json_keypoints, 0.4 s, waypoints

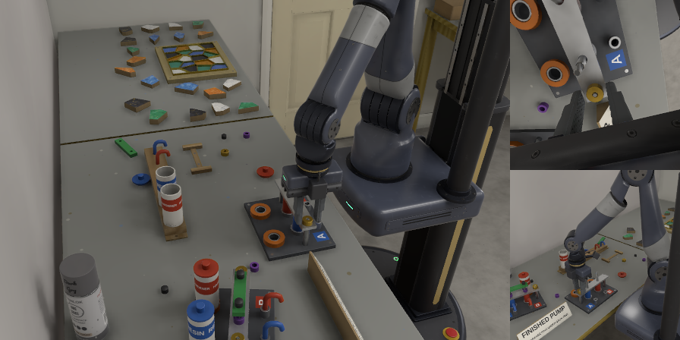R 327 184 89, 0 0 -100, -100 5 0, 31. Base. Camera 702 975 808, -25 -78 -57, -96 30 2
{"arm": {"points": [327.4, 184.4, 208.6, 352.9, 182.8, 88.6, 302.0, 185.3, 88.6]}, "base": [0.0, 0.0, 0.000]}

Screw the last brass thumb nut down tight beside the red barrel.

{"arm": {"points": [334.4, 145.4, 260.6, 360.0, 146.6, 140.6, 309.1, 143.4, 140.6]}, "base": [0.1, 0.0, 0.000]}
